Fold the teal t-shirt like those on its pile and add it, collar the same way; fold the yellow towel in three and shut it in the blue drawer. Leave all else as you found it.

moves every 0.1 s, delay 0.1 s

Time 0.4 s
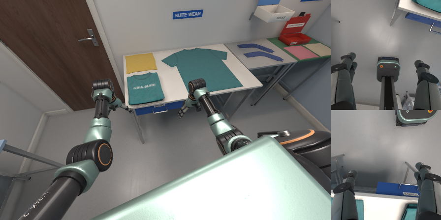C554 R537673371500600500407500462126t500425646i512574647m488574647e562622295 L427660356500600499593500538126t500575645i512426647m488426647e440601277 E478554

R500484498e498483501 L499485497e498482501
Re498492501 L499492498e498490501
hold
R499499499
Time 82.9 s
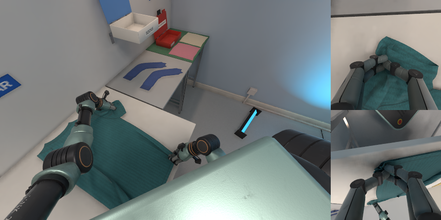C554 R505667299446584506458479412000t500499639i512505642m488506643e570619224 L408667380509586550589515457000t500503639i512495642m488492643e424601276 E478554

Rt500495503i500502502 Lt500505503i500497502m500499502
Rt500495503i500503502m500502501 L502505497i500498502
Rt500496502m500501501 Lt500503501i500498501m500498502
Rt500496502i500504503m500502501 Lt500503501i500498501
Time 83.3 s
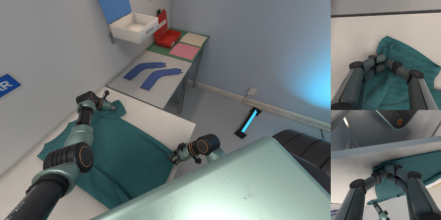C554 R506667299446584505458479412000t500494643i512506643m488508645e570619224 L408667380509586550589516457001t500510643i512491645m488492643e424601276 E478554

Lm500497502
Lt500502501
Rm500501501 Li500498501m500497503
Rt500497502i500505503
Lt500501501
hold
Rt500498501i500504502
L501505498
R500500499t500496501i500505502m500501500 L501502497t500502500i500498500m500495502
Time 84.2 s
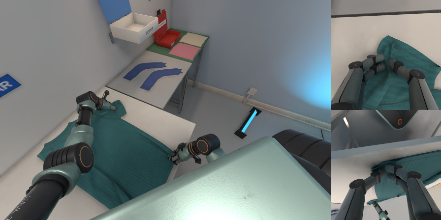C554 R505667299446584506458479412000t500492644i512506644m488511646e570619224 L408667380509586550589516457006t500513645i512488647m488491645e424601276 E478554

R501496499t500494501i500507502m500502500 L501498497t500503500i500496500m500493502
R501493499t500489501i500512502m500507500 L500496497t500509500i500491500m500488502
R501493499t500494500i500506501m500504500 L500494497t500504500i500496500m500493501
R501495498t500492500i500508500m500508500 L500494497t500508500i500491500m500490500
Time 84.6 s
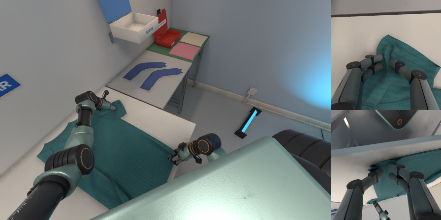C554 R506665298447584505458479412013t500484645i512514646m488514646e571619223 L408666379509587549589515457018t500519645i512483647m488484646e425602275 E478554

R501496498501499499500t500496500i500504500m500504500 L500495498499500500500t500503500i500496500m500496500
R501497499502499499500t500494500i500507500m500507500 L500497499498500499500t500507500i500492500m500492500
R500498500502500499500i500504500m500504500 L500497500498500499500t500504500i500496500m500496500
R501498500t500495500i500505500m500505500 L500498499498500499500t500507500i500493500m500493500
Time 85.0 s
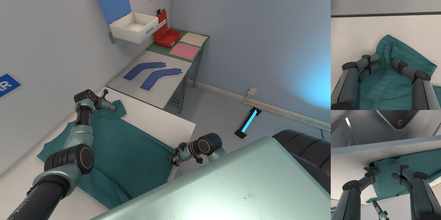C554 R506664298447585506459481411025t500478645i512521646m488521646e571619223 L408665379510587548589513457031t500525645i512476647m488476647e425602275 E478554

R501498500502500499500t500496500i500504500m500504500 L501497499497500499500t500504500i500496500m500496500
R502499500t500495500i500505500m500505500 Lt500506500i500494500m500494500
R501499500502500499500t500496500i500504500m500504500 L501497499498500500500
R501498501502500499500t500496500i500505500m500505500 L501499499497500499500t500505500i500495500m500495500
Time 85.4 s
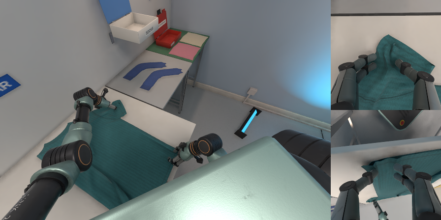C554 R507663299449585508458483411036t500473645i512526646m488526647e570618222 L408664379511589545589511456043t500531645i512470647m488470647e424599277 E478554

R501498501502500499500t500496500i500504500m500504500 L501498500i500496500
R502499501502500499500t500496500i500504500m500504500 L501498499498500500500t500505500i500495500m500495500
R502499501t500496500i500504500m500504500 L502498498497500500500
R502499501502500499500t500496500i500504500m500504500 L501498499497500499500t500505500i500495500m500494500e497492507
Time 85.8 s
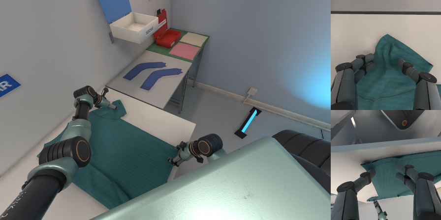C554 R508663299450586511458487410045t500468645i512530646m488531647e569618221 L409664379512590541589509456053t500536645i512466647m488466647e423596279 E478554

R502499502 L501499500m500496500e497492506
L501499499e498495504
Le499497502
R500500499
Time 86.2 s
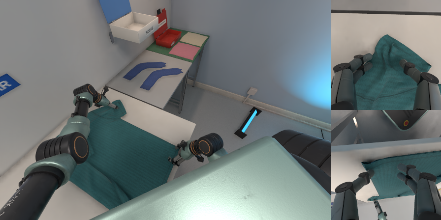C554 R508662300451586512458488410051t500465645i512533646m488534647e570618221 L409663379512591539589507456061t500539645i512462647m488461647e423593281 E478554

hold
hold
L500501499
L500502499501501499500
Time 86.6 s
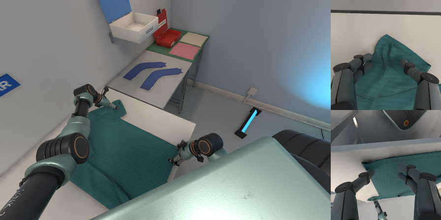C554 R508662300451586512458488410051t500465645i512534646m488534647e570618221 L409663379512591539589507456061t500540645i512462647m488461647e423594281 E478554

L501503499502501499500
L501504498503500499500
L501503498502500499500
L501502499502500499500
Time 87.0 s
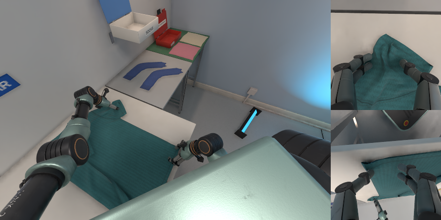C554 R508662300451586512458488410051t500465645i512534646m488534647e570618221 L409665379514590542589507455061t500540645i512462647m488461647e423595280 E478554

hold
hold
hold
hold
L500500499
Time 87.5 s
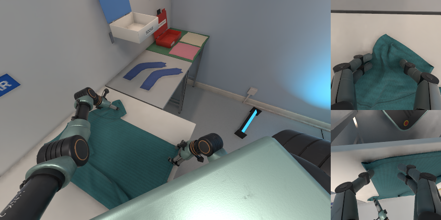C554 R508662300451586512458488410051t500465645i512534646m488534647e570618221 L410666379515589543589507455061t500540645i512462647m488461647e423595279 E478554

L500501499
L500501500
L501502500
L501502500
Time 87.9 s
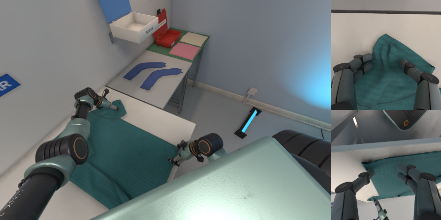C554 R508662300451586512458488410051t500465645i512534646m488534647e570618221 L409666380515589543589507455061t500540645i512462647m488461646e422594280 E478554

hold
Lt500501500
L501503498
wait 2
Lt500496500i500503500m500503500
Lt500489499i500509499m500508499
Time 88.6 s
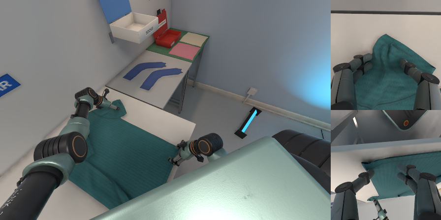C554 R508662301451586512458488410051t500465645i512534646m488534647e570618222 L409666380515589543589507455061t500540645i512462647m488461646e422593281 E478554

Lt500481497i500514498m500514498
L501503498t500483497i500513498m500514498
Lt500489498i500510499m500512499
L502503498t500496500m500508500
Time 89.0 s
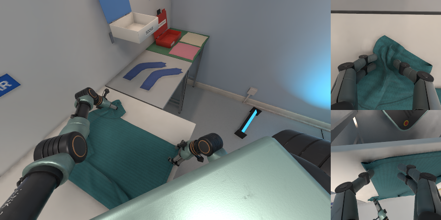C554 R508662301451586512458488410051t500465645i512534646m488534647e570618221 L409667380514589543589507455031t500522643i512476645m488473644e422593281 E478554

Lt500499501m500505501
Lt500501502i500500501
Lt500502501m500501501
Lt500502501m500501501
Lm500501502
Li500499501m500500502
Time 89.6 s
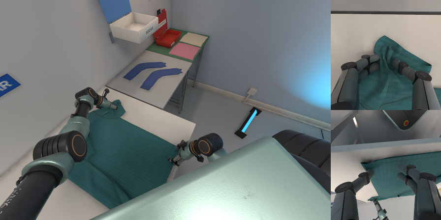C554 R508662301451586512458488410051t500465645i512534646m488534647e570618222 L409667381514589543589508456030t500524645i512477646m488477645e422592282 E478554

Lt500501501
hold
Lt500501500i500499500m500499501
Lt500504500i500496500m500496501
Lt500508500i500492500m500492501
L502503497t500508500i500491500m500491501
Lt500508501i500494500m500490502
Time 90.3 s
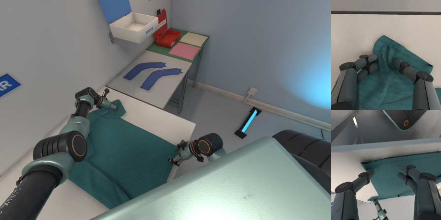C554 R508662301451586512458488410051t500465645i512534646m488534647e570618222 L409667380514589543589507456041t500530645i512470647m488473645e422592282 E478554

Lt500506501m500491502
Lt500505501m500491502
Lt500505500
Lt500498500i500502500m500500501
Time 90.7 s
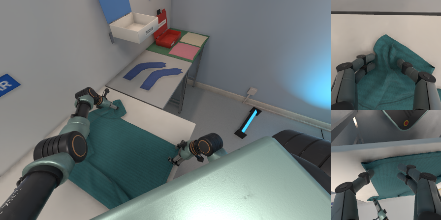C554 R508662301450586512458488410051t500465645i512534646m488534647e570618222 L409666380514589543589507456050t500534646i512467647m488467646e422592282 E478554

Lt500490498i500507499m500507499
Lt500482496i500513498m500514498
Lt500478493i500516496m500519496
Lt500486496i500511497m500515497
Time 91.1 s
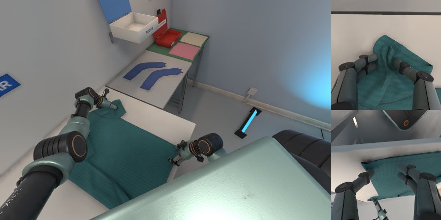C554 R508662301451586512458488410051t500465645i512534646m488534647e570618221 L409667380514589543589508456031t500523643i512476645m488473645e422592281 E478554

L502503497t500496500i500505499m500508499
Lt500503503i500500501m500502501
Lt500504503i500498502m500499502
Lt500504503i500498502m500498503
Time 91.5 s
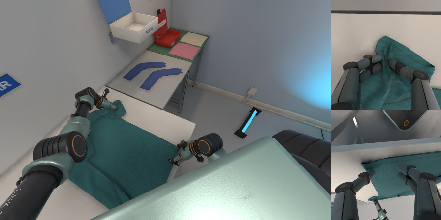C554 R508662301451586512458488410051t500465645i512534646m488534647e570618221 L409667380514589543589507455015t500516642i512483644m488483643e422592282 E478554

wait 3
Lt500501501
Li500499501
L502503498500500500500
L502504497502500503500
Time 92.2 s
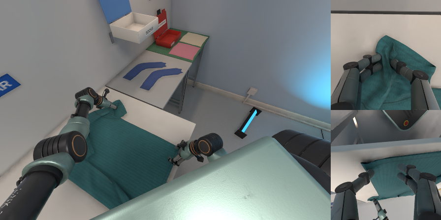C554 R508662301451586512458488410051t500465645i512534646m488534647e570618222 L409667380514589543589507456020t500519645i512481646m488484644e422592282 E478554

L503504497503501505500i500501500
L503504497502501505500
L502505497502500506500
L501505497503500506500
